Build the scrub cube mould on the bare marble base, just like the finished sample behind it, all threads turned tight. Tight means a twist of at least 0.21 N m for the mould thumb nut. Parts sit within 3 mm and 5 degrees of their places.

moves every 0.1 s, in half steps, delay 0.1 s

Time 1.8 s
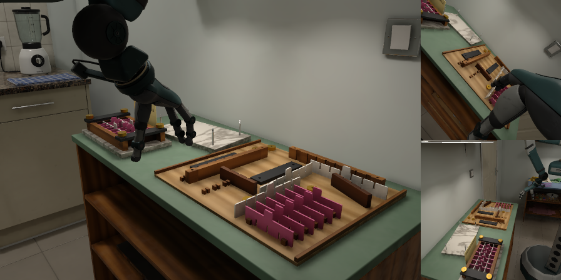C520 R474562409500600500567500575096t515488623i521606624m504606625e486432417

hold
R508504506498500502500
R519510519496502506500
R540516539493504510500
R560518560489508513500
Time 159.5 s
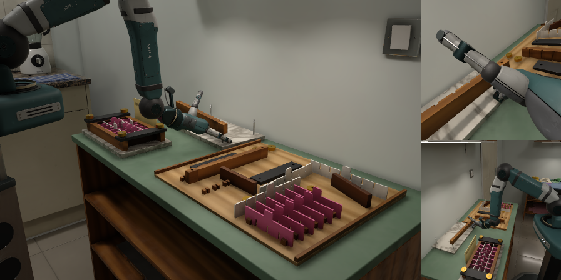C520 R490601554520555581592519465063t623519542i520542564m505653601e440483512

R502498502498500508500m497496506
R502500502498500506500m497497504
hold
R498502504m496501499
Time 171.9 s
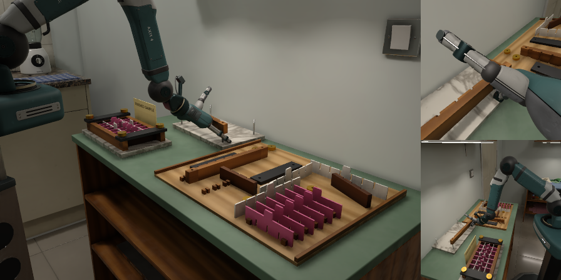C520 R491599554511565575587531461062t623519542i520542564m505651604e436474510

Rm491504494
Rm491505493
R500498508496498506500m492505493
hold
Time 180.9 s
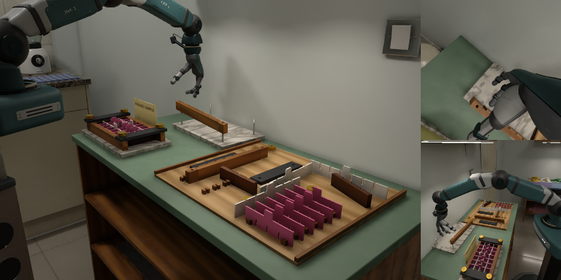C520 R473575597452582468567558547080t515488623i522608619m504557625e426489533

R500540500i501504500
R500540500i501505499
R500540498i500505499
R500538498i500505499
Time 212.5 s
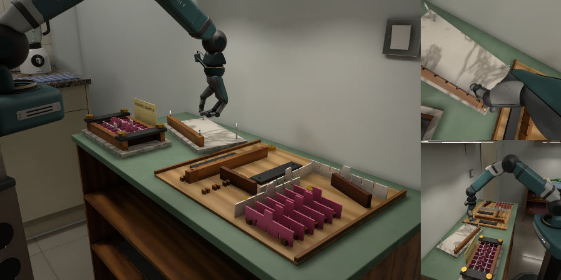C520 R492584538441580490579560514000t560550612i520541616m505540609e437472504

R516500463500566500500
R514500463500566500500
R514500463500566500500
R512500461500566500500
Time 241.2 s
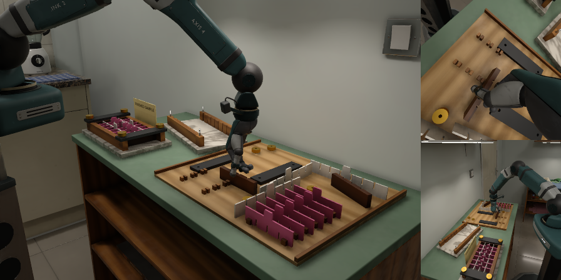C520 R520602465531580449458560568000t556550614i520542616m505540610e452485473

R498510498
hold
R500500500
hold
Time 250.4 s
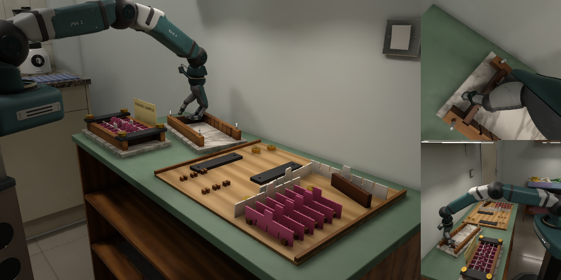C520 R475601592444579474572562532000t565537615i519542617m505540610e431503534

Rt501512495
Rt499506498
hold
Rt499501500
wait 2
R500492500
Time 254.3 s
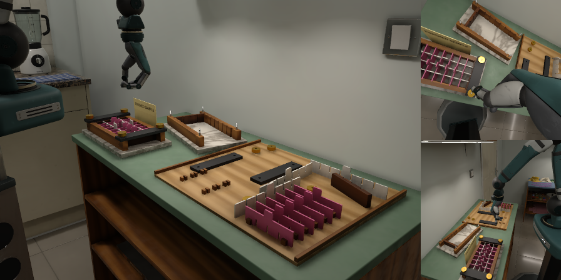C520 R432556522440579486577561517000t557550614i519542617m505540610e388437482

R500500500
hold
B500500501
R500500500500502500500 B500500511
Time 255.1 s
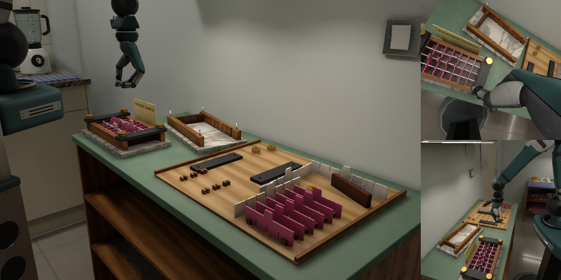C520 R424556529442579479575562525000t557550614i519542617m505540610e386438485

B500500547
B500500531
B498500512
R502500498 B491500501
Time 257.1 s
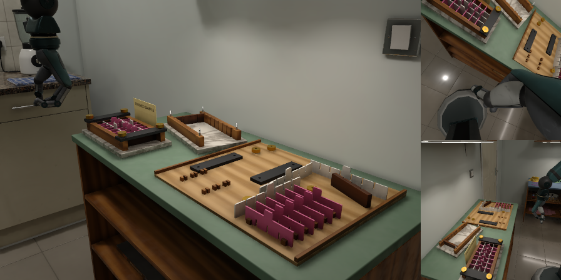C520 R393556466444579474572561532000t557550614i519542617m505540610e359437419

B501500473
R502498498 B501500458
B500500446
R502500500 B500500436
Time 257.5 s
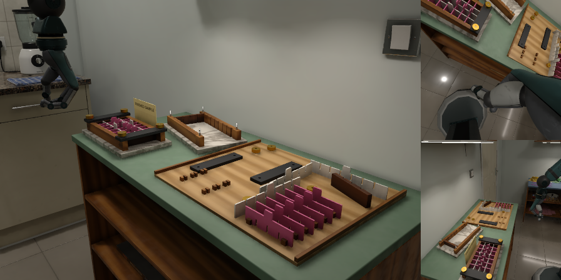C520 R401556461442579480575561524000t557550614i519542617m505540610e362438417

B500500429
R500500498 B500500424
B500500423
B500500424
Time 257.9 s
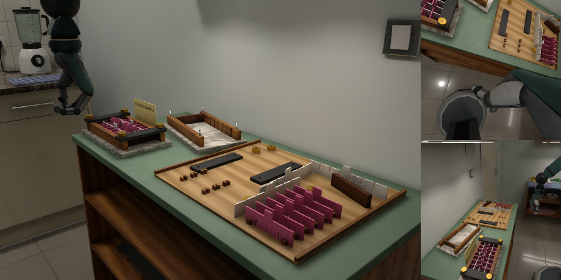C520 R413556449439579491578562510000t557550614i519542617m505540610e366438414

B500500429
B500500438
B500500447
B500500459
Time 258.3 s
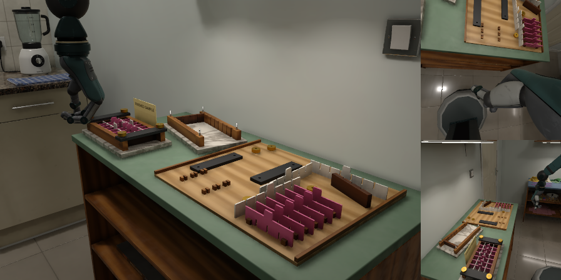C520 R423556432439579505578562493000t557550614i519542617m505540610e370438408

B500500473
R500500502 B501500488
B506500498
R500500502 B518500501
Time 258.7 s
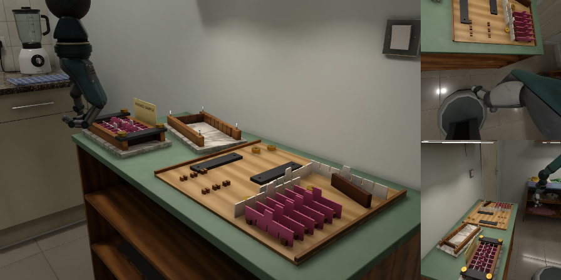C520 R425556428439579508578562489000t557550614i519542617m505540610e371438407

B532500501
B545500501
B554500501
B560500501
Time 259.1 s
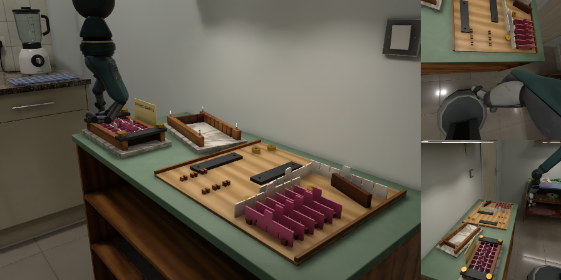C520 R439556440439579508578561489000t557550614i519542617m505540610e385438418

B564500500
B564500500
B560500500
B551500500
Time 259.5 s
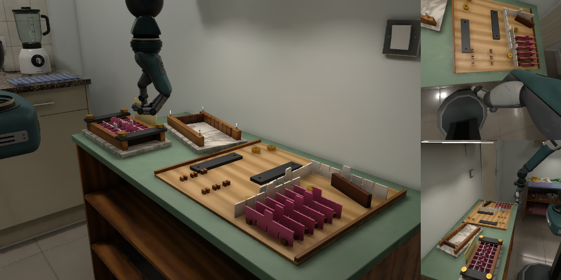C520 R460556456439579507578562489000t557550614i519542617m505540610e405438434

B541500500
B529500500
B515500500
hold
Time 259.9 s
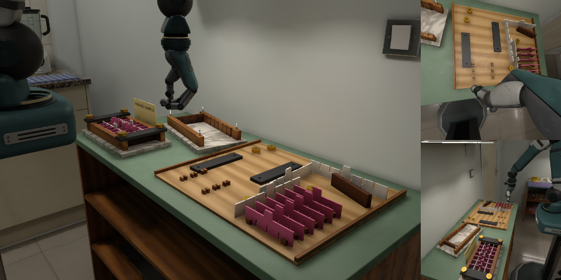C520 R470556464439579507578562489000t557550614i519542617m505540610e416438442

hold
hold
hold
hold
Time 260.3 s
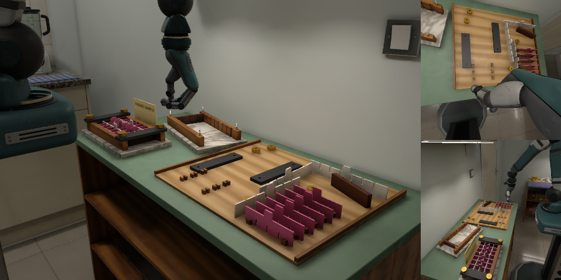C520 R470556464439579508578562489000t557550614i519542617m505540610e415438442

hold
hold
hold
R520506497500506500500
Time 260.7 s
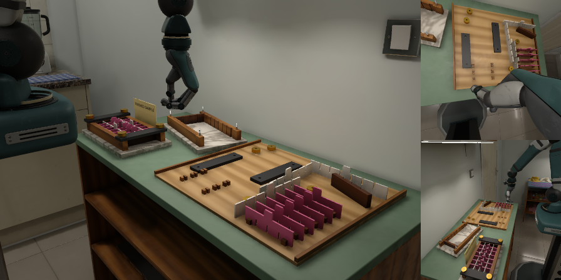C520 R470556464439579508578562489000t557550614i519542617m505540610e416438442

R545512493500514498500
R577520489500526498500
R597526486500534498500
R613530483500538498500
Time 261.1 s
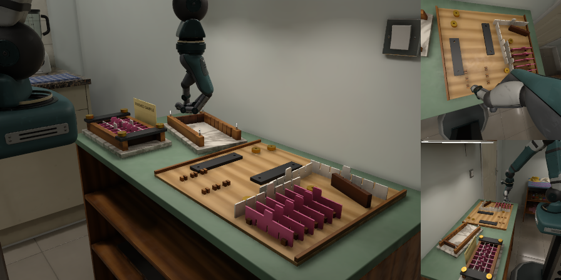C520 R484560462442579518576561476000t557550614i519542617m505540610e428441443

R621532483500542496500
R625534484500542494500
R627534482500544494500
R627534482500544494500
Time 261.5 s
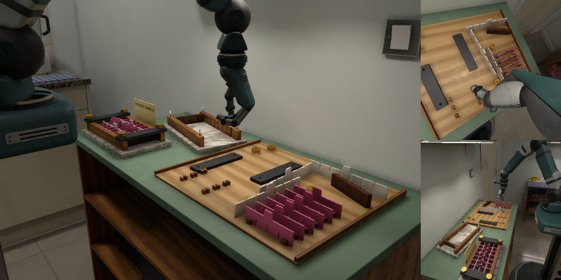C520 R507566459449580532568560458000t557550614i519542617m505540610e442448443

R625534482500544496500
R625534482502544496500
R625534484502544494500
R625534484502544494500
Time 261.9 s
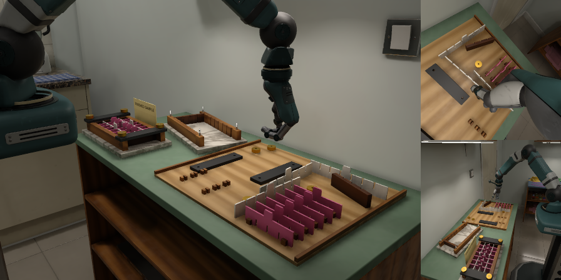C520 R537574456465581548550559437000t557550614i519542617m505540610e463465442

R625534484502544494500
R625534484502544494500
R621538485502542494500
R603550488502536496500
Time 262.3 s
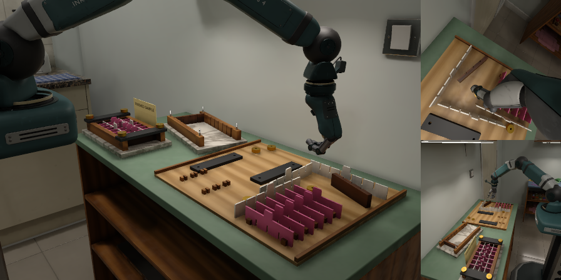C520 R560580453481581556533559426000t557550614i519542617m505540610e474481440

R579562491502528496500
R546562495500518496500
R520548499
R506526502
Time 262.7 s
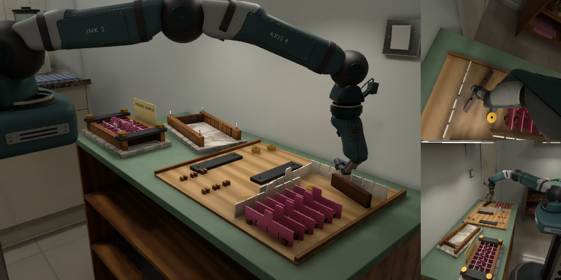C520 R574593451492580559521559422000t557550614i519542617m505540610e483508440

R502510502
hold
hold
R502516500
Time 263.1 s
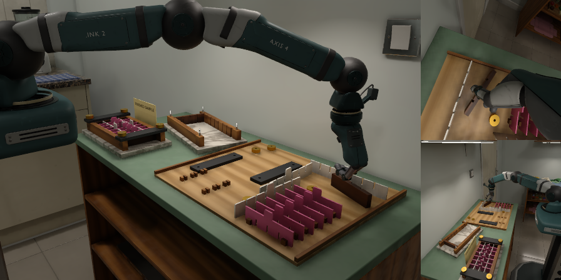C520 R575594452493580559521559422000t557550614i519542617m505540610e484509440

R502534500
R502544500500502500500
R502538500
R502530500
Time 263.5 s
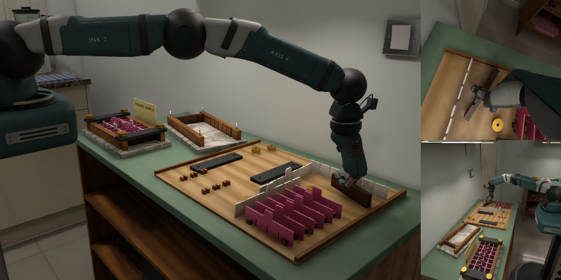C520 R575601452493580559521559422000t557550614i519542617m505540610e484514440

R504520500
R504510500
hold
hold
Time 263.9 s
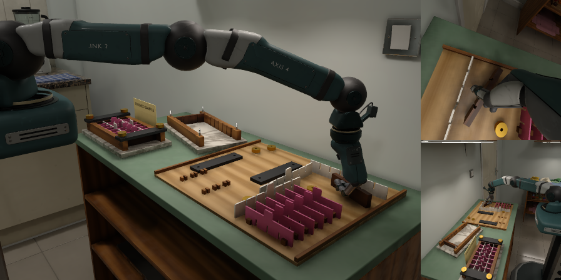C520 R576604452493580559521559422000t557550614i519542617m505540610e484520440

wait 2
Rt489509499
hold
Rt489508499
Rt491504500
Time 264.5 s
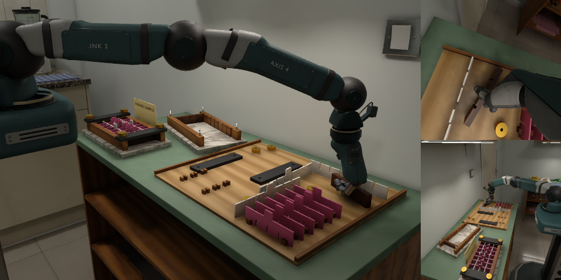C520 R576604452493580559521559422000t548557613i519542617m505540610e484520440

Rt490503500
Rt491503501
Rt491502501
Rt491501502
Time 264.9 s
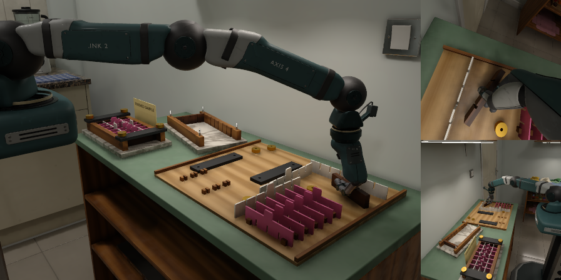C520 R576604452493580559521559422000t544558614i519543618m505540610e484520440

Rt492500502
Rt492499502
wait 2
R498492502
R498480502
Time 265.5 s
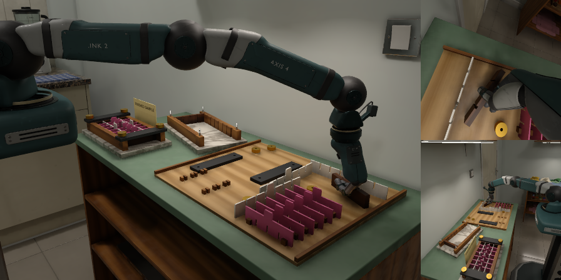C520 R576604452493580559521559422000t544558613i519543618m505540610e484520440

R500466500
R500458500
R500458500
R500464500
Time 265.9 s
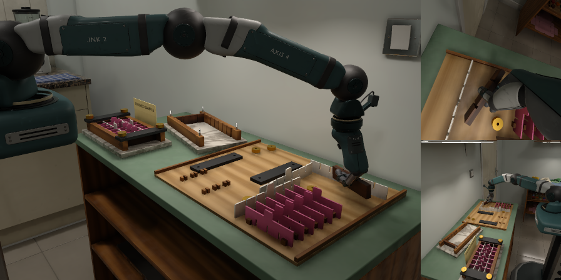C520 R576596452493580559521559422000t543558613i519545619m505540610e484512440

R500480500
R500490500
hold
hold
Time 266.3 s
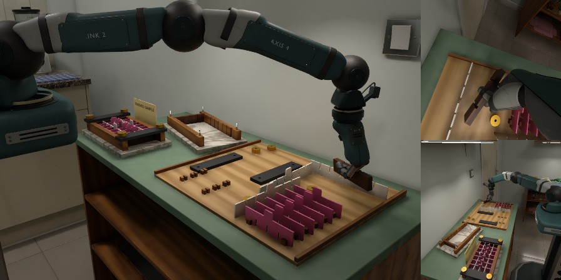C520 R575593452493580559521559422000t543558613i519545619m505540610e484510440

R498480502500498500500
R494458508500494500500
R478442529500484500500
R459442554498470502500
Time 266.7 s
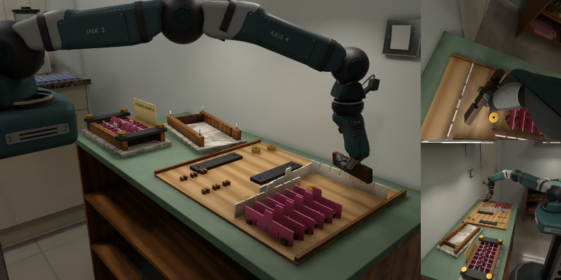C520 R573586454490581558525559423000t543558613i518545619m505540610e482503441

R439460580498456502500
R424484596498448504500
R418498603498444504500
R419498605498444504500
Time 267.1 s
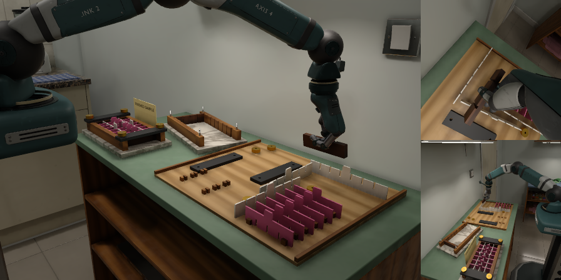C520 R558581472470581550549558435000t543558613i518545619m505540610e476487450

R417498605498442504500
R417500605498442504500
R417500607498444504500
R419500607498444502500
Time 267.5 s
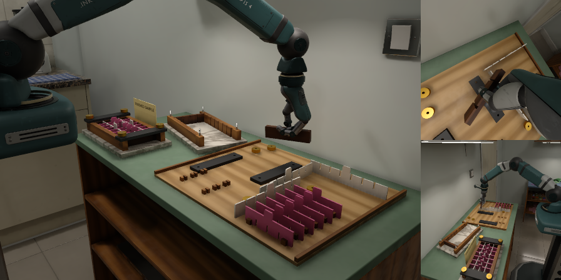C520 R540581494451581532570559459000t543558613i518545619m505540610e470480461

R417500607498444502500
R417500607498444502500
R417500607498444504500
R415500607498444504500
